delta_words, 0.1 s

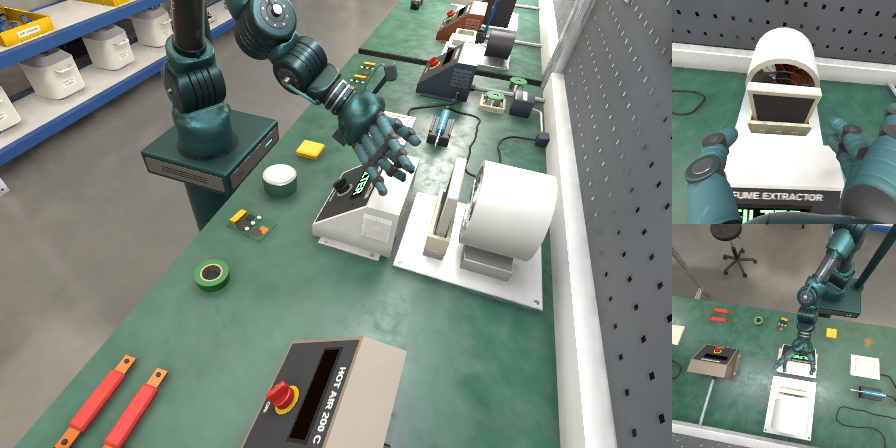R 149 405 588, 81 49 -32, -31 -11 -95, 105, tips 0 -64 144, 35 102 129, 12 59 146, -12 59 146, -35 98 133. Camera 593, 3 71 70, 100 -4 0

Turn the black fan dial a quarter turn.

R left 49 down 9 away 18 tipnear 7 ccw 7 tipleft 10 close 14t500505500i500500500m500489500r500489500l500504496
